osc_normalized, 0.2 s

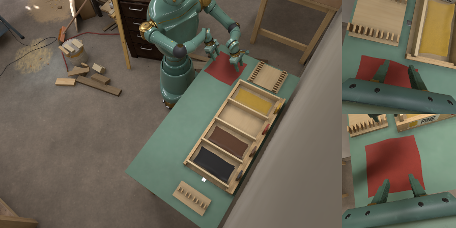R 401 132 922, 45 18 -87, 37 -93 0, 49. L 585 205 921, 38 15 -91, 37 -93 0, 49. Base. Camera 1319 -712 2396, -43 18 -89, 54 83 -9

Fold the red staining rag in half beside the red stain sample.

[-0.052, 0.068, -0.075, 0.001, 0.002, -0.028, 0.11, -0.040, 0.048, -0.081, 0.000, 0.002, -0.027, 0.11, 0.000, 0.000, 0.000]
